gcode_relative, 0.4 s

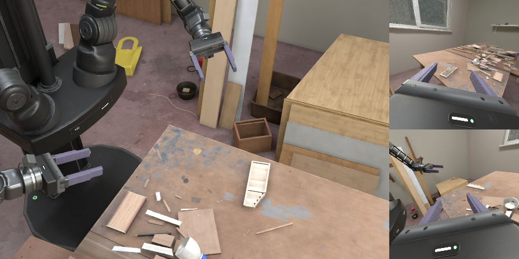R 447 -241 208, 35 90 -25, 93 -35 5, 73. L 526 257 218, 78 -60 -18, -63 -76 -14, 97. Camera 1187 -733 1197, -42 55 -72, 81 58 -3

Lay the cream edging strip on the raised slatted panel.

T1 G91 G1 X39.9 Y26.5 Z-43.4 A-4.5 B5.3 C-13.4 S35.7
T2 G91 G1 X67.8 Y-25.5 Z-26.8 A2.6 B5.8 C-3.4 S97.0
